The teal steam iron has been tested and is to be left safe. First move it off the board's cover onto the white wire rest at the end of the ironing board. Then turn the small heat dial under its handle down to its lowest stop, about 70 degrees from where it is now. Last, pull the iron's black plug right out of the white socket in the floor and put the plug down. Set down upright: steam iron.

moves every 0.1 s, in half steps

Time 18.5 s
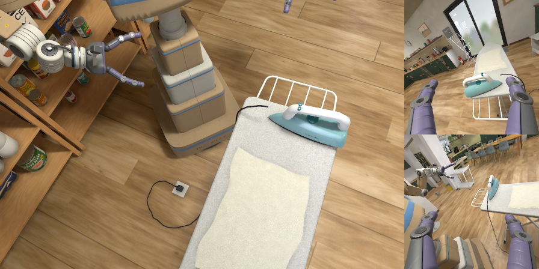C566 R434688397589542519502539408126t500426646i500574647e326650422 L566695445493524403412543518126t500575646i500426647e557713551

R499498502 L499498502t500499500i500501500
L498502491504504495500t500488500i500512500
L496510476509508484500i500512500
L496520455514514471500t500489500i500511500
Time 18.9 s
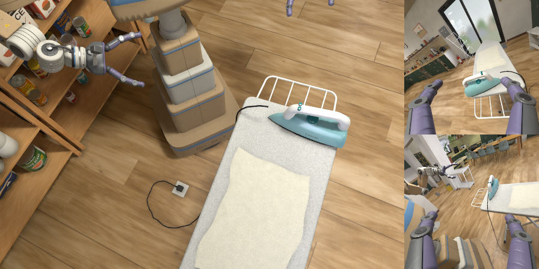C566 R434688397589542519502539408126t500426646i500574647e326650421 L565698441491529405416549523110t500564646i500437647e560710549

L496528439519518462500t500493500i500511500
L497532429523522456500t500494500i500511500
L497536429523522455500t500495500i500511500e551440423
R497496503 L499536429524522453500t500494500i500511500e534458401
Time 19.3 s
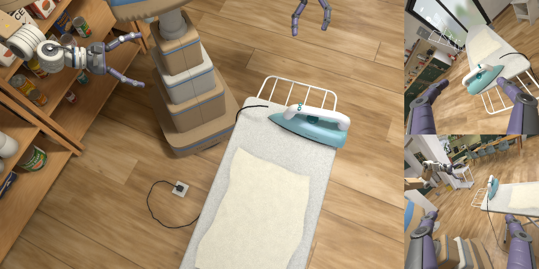C566 R434688397589542519501539408126t500426646i500574647e326650421 L565706426489548413440567545090t500556646i500449647e572698537

L499536429524524453500t500493500i500511500e519470387
L497534431523524455500t500492500i500509500e512464391
L495534430526522453500t500492500i500504500e507454394
L494532432526522453500t500492500i500503500e499446394
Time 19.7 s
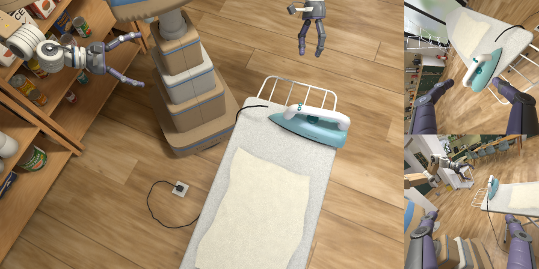C566 R434688397589542519501539408126t500426646i500574647e326650422 L565715411494566425474571565072t500547646i500458647e575690515

L492530433526522453500t500493500e487444390
L491528437527520454500t500497500i500513499e474448391
L492526440527518454500i500501500e462448390
L491522443529518456500t500493499i500509499e452446395
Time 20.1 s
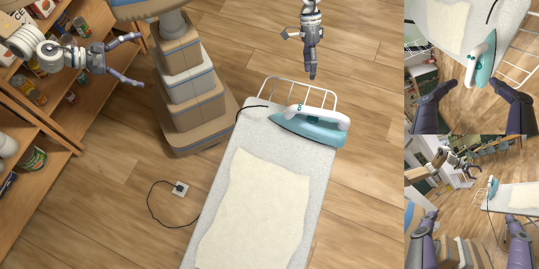C566 R434688397589542519501539408126t500426646i500574647e326650422 L565722397508580440507560580061t500542646i500464647e570679493

L487518449528516458500t500498500i500495500e443448401
L489512459523512463500
L491508473518508474500
L494504486511506484500
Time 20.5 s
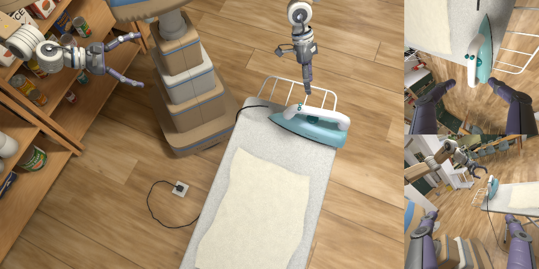C566 R434688396589542519502539408126t500426646i500574647e326650422 L563725389522585452526542587062t500540646i500461647e559671476

hold
hold
hold
hold
hold
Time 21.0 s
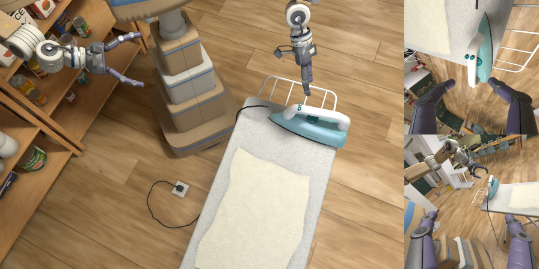C566 R434688397589542519502539408126t500426646i500574647e326650422 L563726389523585452527541587063t500540646i500461647e558670474

L499498504
L498498506
hold
hold
L501500502t500499500i500501500
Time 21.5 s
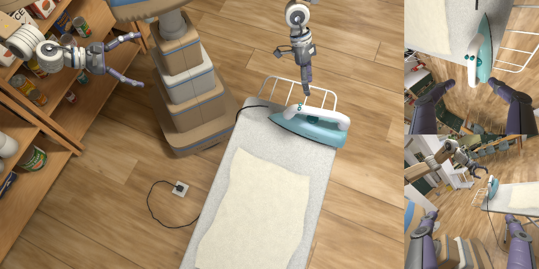C566 R434688397589542519502539408126t500426646i500574647e326650422 L563726389523585452527542587063t500540646i500461647e558670474

L504516493t500495500i500505500
L507536481501502498500
L512554472t500495500i500505500
L514564464500504500500t500498500i500502500
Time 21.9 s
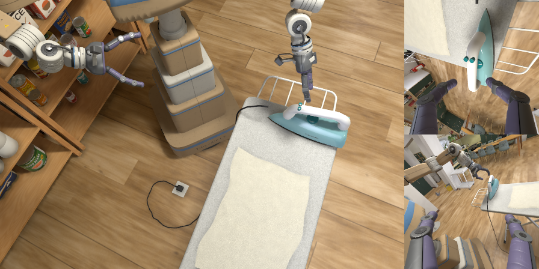C566 R434688397589542519502539408126t500426646i500574647e326650422 L565733385523585453528541587054t500535647i500465647e555673472

L515560469t500493498i500510498
L514552473t500498500i500503500
L512542480t500494499i500508499
L509530484t500502501i500498501
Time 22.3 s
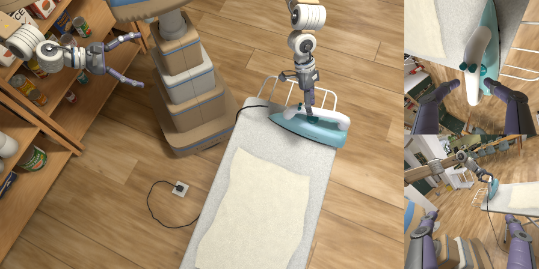C566 R434688397589542519502539408126t500426646i500574647e326650422 L568745378522585453529540587044t500531646i500470646e546677466

L504514493499500498500t500502500
hold
L500498508i500498500
L500498508
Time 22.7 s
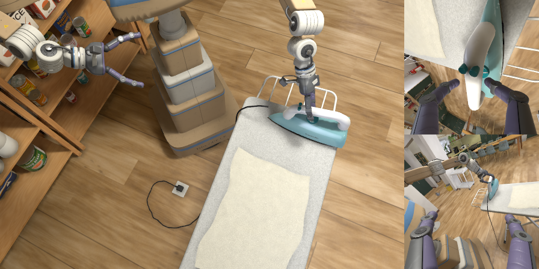C566 R434688397589542519502539408126t500426646i500574647e326650422 L568747376523585452530540587047t500533646i500469647e542677463

Lt500495500i500505500
L500498508i500505500
L499498512499498502500t500495500i500505500
Lt500495500i500505500
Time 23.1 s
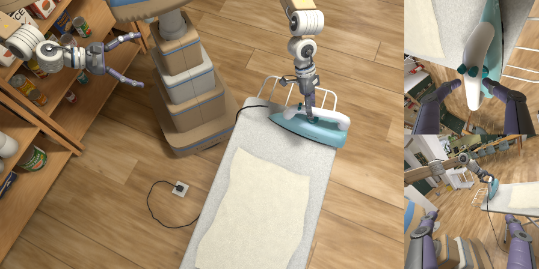C566 R434688396589542519502539408126t500426646i500574647e326650422 L568748377523585452529541587039t500528646i500473646e543678464

Lt500495500i500505500
Lt500495500i500505500
Lt500495500i500505500
Lt500495500i500505500
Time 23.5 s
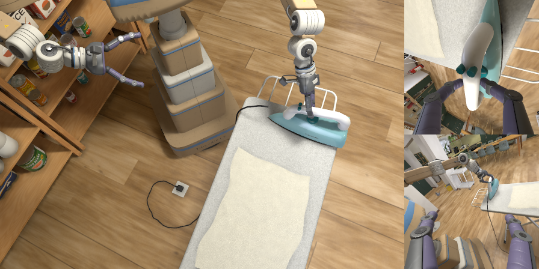C566 R434688397589542519502539408126t500426646i500574647e326650422 L568748377523585453528541587027t500522646i500479647e543678464

Lt500501500i500505500
Lt500494498i500508497
Lt500483493i500523490
Lt500473488i500535481
Lt500472487i500537479
Li500538479
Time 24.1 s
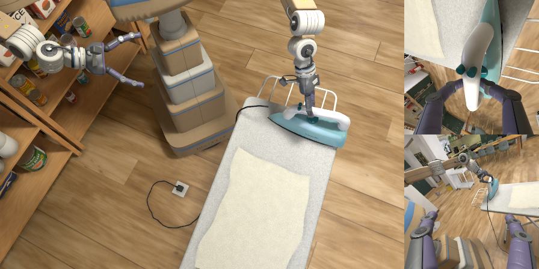C566 R434688397589542519502539408126t500426646i500574647e326650422 L568748377523585453529541587022t500520645i500481646e543678464

hold
L500486506
L500476508
L499460510498500499500
L496448513
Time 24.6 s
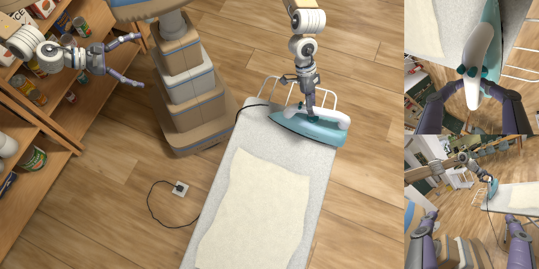C566 R434688396589542519502539408126t500426646i500574647e325650422 L569746377523585453529540587022t500521646i500482646e545677465

L495454532498502499500
L491464554
L493480571500504500500
L492492581e558514560
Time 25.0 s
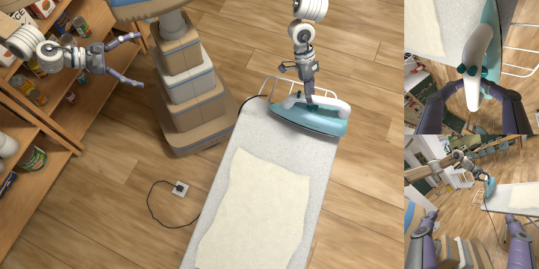C566 R434688397589542519502539408126t500426646i500574647e325650422 L567740386522585452530541586022t500521646i500482646e557677475

L491500585499504502500e551516562
L490500587499506502500e545514562
L489498582500506500500e538508558
L490500574e530504550
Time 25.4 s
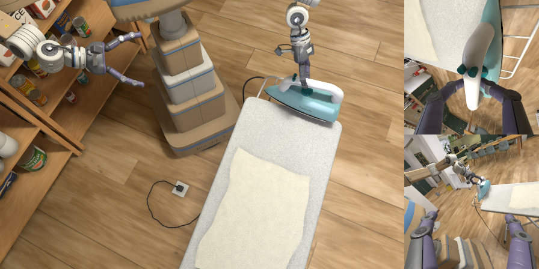C566 R434688397589542519502539408126t500426646i500574647e325650422 L566742403521584451533541585022t500521646i500482646e568681489

L492498564502504501500e523506544
L494496552e519502536
L494496538e512500524
L495494526e506500514
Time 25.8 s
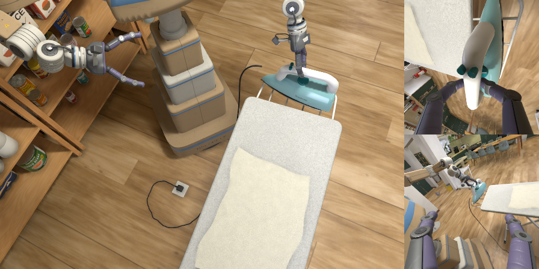C566 R434688397589542519502539408126t500426646i500574647e326650422 L564743414520585451535541584022t500521646i500482646e572682498

L496492515500502500500e504498507
Le502496501
hold
hold
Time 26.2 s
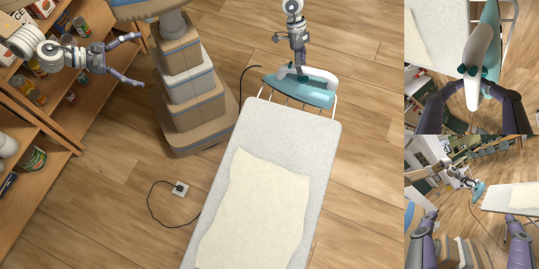C566 R434688397589542519502539408126t500426646i500574647e326650422 L564743416519585451535541584022t500521646i500482646e573682499

hold
hold
Lt500472486i500536480
L497488503
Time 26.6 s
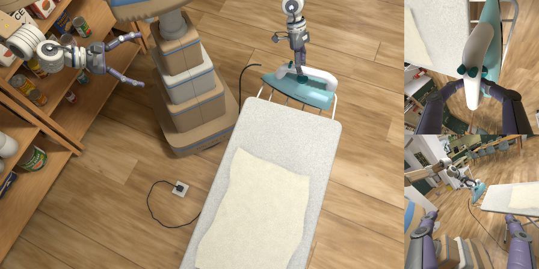C566 R434688397589542519502539408126t500426646i500574647e326650422 L564744416519585451535541584022t500521646i500482646e573682499

hold
hold
hold
hold
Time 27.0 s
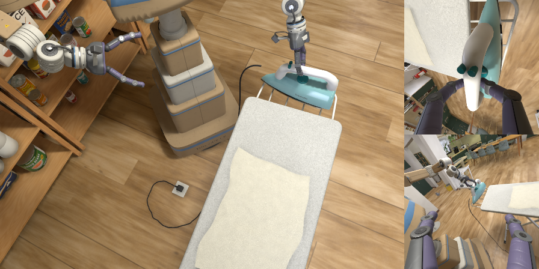C566 R434688397589542519502539408126t500426646i500574647e326650422 L564743416519585451535541584022t500521646i500482646e573682499

hold
hold
hold
hold
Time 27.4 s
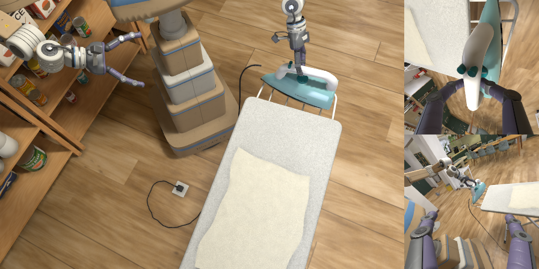C566 R434688397589542519502539408126t500426646i500574647e326650422 L564743416519585451535541584022t500521646i500482646e573682499

hold
hold
L498506501500498500500
L499522498
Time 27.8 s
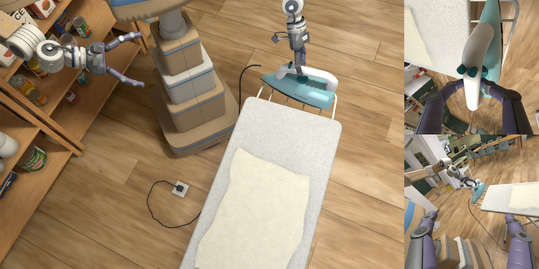C566 R434688397589542519502539408126t500426646i500574647e326650422 L564744416519585451535541584022t500521646i500482646e572682499

L498526499501498498500
L499518502
L499514502
L497512503500500500500
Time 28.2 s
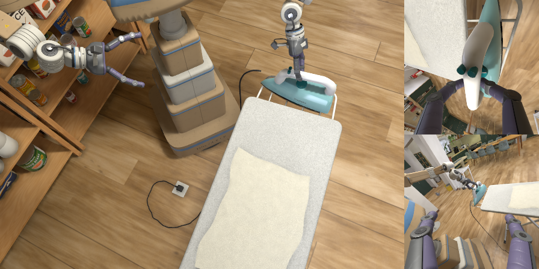C566 R434688397589542519502539408126t500426646i500574647e326650422 L565751415520585452534540585022t500521646i500482646e572686499

hold
hold
L499494504
hold
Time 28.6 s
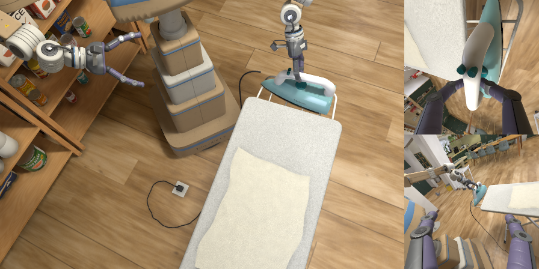C566 R434688397589542519502539408126t500426646i500574647e326650422 L564752415520585452534540585022t500521646i500482646e571686499

hold
hold
hold
hold
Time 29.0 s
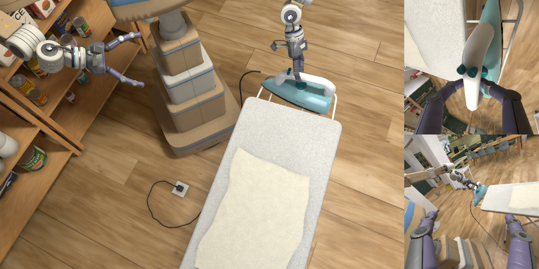C566 R434688397589542519502539408126t500426646i500574647e326650422 L564752415520585452534540585022t500521646i500482646e571686498

hold
hold
hold
hold
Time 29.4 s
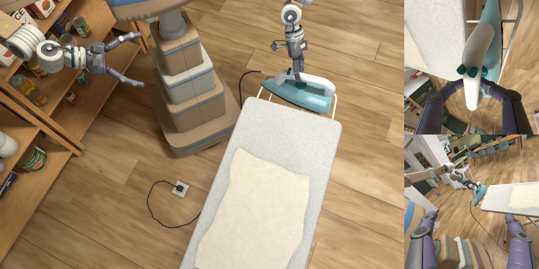C566 R434688397589542519502539408126t500426646i500574647e326650422 L564752415520585452534540585022t500520646i500482646e571686499

hold
hold
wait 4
L499498502t500478490i500529486
L498496501t500492498i500510497
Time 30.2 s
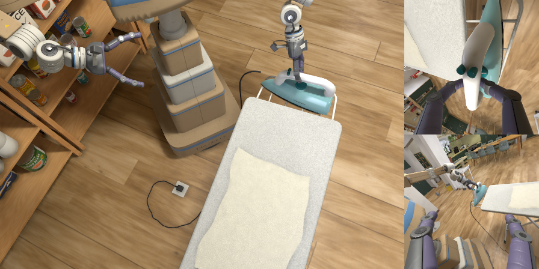C566 R434688397589542519502539408126t500426646i500574647e326650422 L564752414520585452534540585023t500520646i500481646e571686498

Lt500501500i500499500
Lt500504500i500498500
Lt500505500i500496500
Lt500514500i500486500
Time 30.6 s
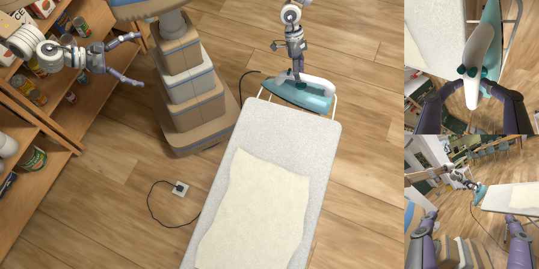C566 R434688397589542519502539408126t500426646i500574647e326650422 L564752415520585452534540585031t500525646i500477647e571686498

Lt500511500
L499500502t500507500i500490500
L502506501502506499500i500497500
L504512501509514498500
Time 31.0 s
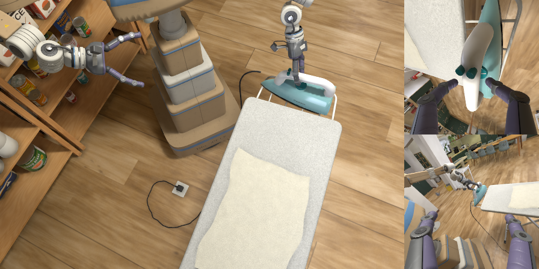C566 R434688397589542519502539408126t500426646i500574647e326650422 L564753414519586453537538585052t500535646i500466647e571686498

L506518500515522498500
L507520498519526497500
L505518497521528498500
L504512499522530496500
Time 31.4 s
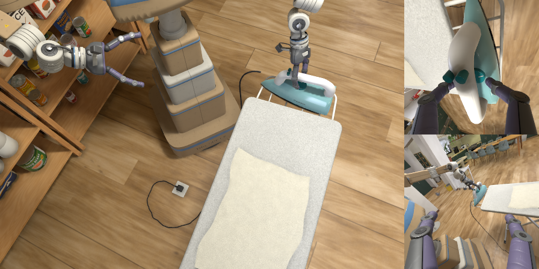C566 R434688397589542519502539408126t500426646i500574647e326650422 L566758414513592462554525580052t500535646i500466647e569685493

L504508501522530496500
L502504499521530498500
L502504499519530497500
L502504499520530495500
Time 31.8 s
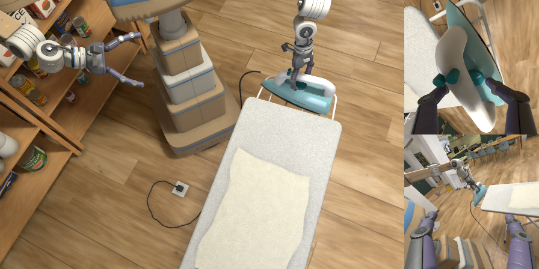C566 R434688397589542519502539408126t500426646i500574647e326650422 L566760413508596475571512569052t500535646i500466647e565682485

L502504501522530496500
L502504501520526495500
L502508501516520496500
L499510502509512498500
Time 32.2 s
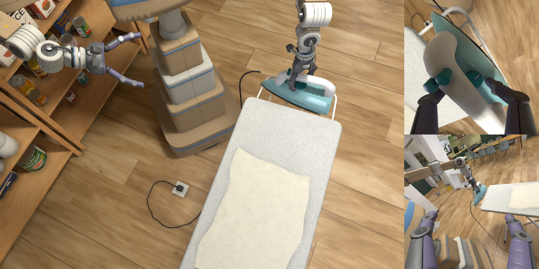C566 R434688396589542519502539408126t500426646i500574647e326650422 L567762413507599486582502557052t500535646i500466647e556679474

L499504504504506499500
hold
hold
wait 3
L500500506
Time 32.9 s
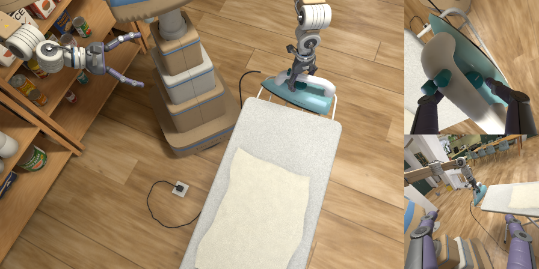C566 R434688397589542519502539408126t500426646i500574647e326650422 L566763413507599487583501555052t500535646i500466647e554679472

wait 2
L501498504
hold
Lt500495500i500505500
L498498508
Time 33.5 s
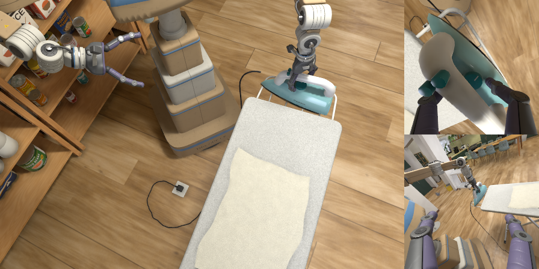C566 R434688397589542519502539408126t500426646i500574647e326650422 L567763413507599488583501555051t500534646i500467647e554679472

L500498508t500495500i500505500
Lt500495500i500506500
L498498506t500495500i500505500
Lt500494500i500501500
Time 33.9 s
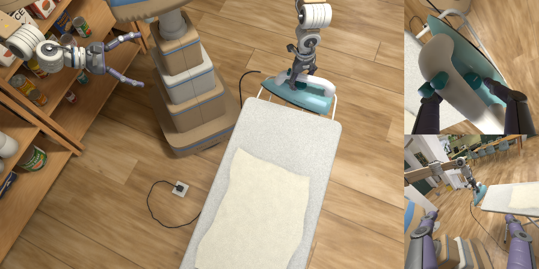C566 R434688397589542519502539408126t500426646i500574647e326650422 L567763414507599487583501555043t500531647i500472647e555679473

Lt500498499i500502499
Lt500495498i500509497
Lt500494498i500511497
Li500510498
L501500504500498500500
L501502504499488502500
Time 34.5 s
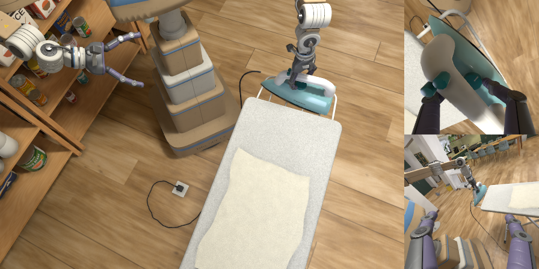C566 R434688397589542519502539408126t500426646i500574647e326650422 L567762414507599487583501556037t500528645i500475646e555679473

L501502504499476504500
L500502506498466506500
L500502506496460505500
L500500506497454503500t500494499i500509498
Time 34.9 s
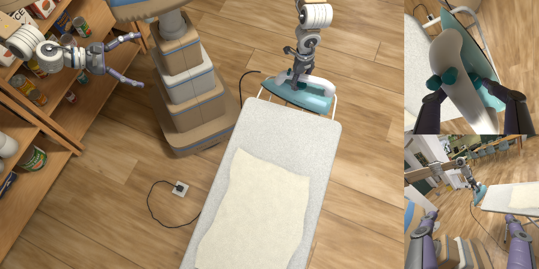C566 R434688396589542519502539408126t500426646i500574647e326650422 L567763414507599488568505573035t500527645i500475646e555680473

L500500506497450503500i500511497
L500500506498448501500t500493499i500513497
L499500504498444499500t500493499i500515496
L499500504499444498500t500492498i500516495
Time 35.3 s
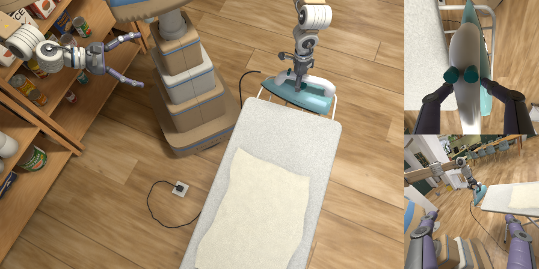C566 R434688397589542519502539408126t500426646i500574647e326650422 L566763413510599489536506593034t500526645i500475646e554681472

L500500506499444498500t500490498i500517495
L500500506499446502500
L502500507500446506500
L502500507501452511500t500493498i500515496
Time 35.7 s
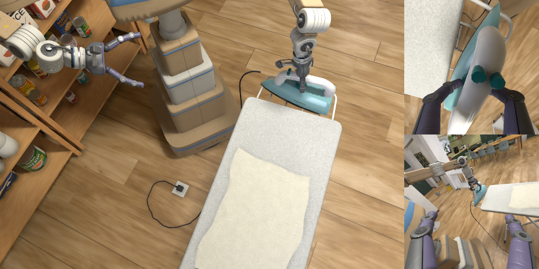C566 R434688397589542519502539408126t500426646i500574647e326650422 L566762413512599494498507600033t500525646i500475646e549681468

L505498504499456512500i500514496
L505498504495462509500t500494498i500513496
L502502509498470506500i500512497
Re503498497 L499502510499480504500e497494497
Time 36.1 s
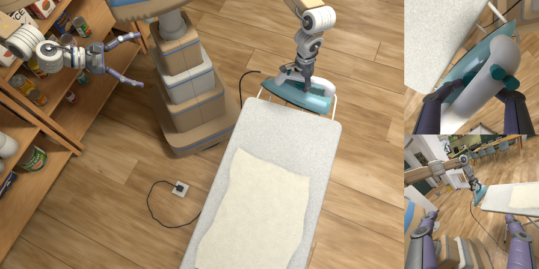C566 R434688397589542519502539408126t500426646i500574647e326651422 L567762413507600495470507595034t500526645i500476646e541678462

Lt500495499i500509497e500494500
Li500509498
Li500507498
L500504508500500500500
